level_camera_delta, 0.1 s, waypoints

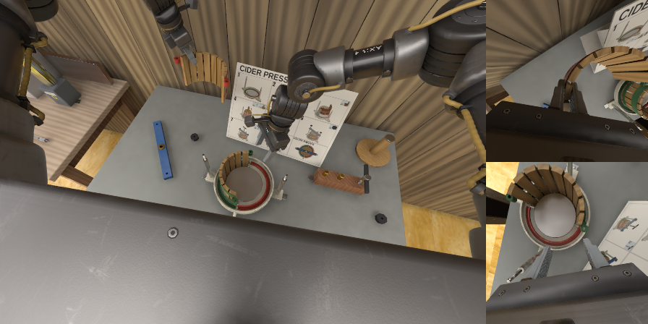R 68 550 326, -23 97 -9, -34 1 94, 61. L -181 426 629, 19 97 16, 52 4 -86, 11. Base. Camera 1498, 0 89 46, 100 0 0

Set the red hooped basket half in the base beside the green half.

R575500502501528495501 L572491461497528502489 B499500501
